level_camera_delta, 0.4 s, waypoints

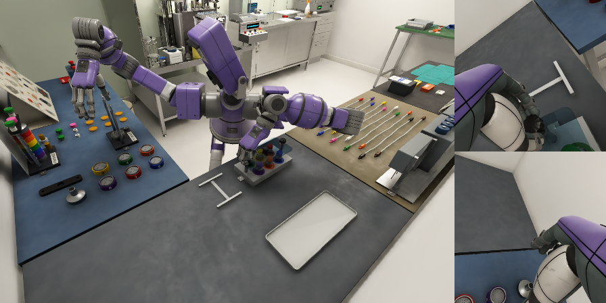R -406 365 658, 0 100 0, -6 0 -100, 96, tips 15 -12 123, 21 106 124, 4 106 125, -13 107 122. L 82 574 646, 0 100 0, 73 -1 69, 20, tips 16 -29 124, 24 -64 125, 6 -63 124, -10 -41 57. Base. Camera 672, 1 64 77, 100 -1 0

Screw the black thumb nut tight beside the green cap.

R500500500 L500500500500605500485t501484495i499509497m500509496r500499498 B499500500
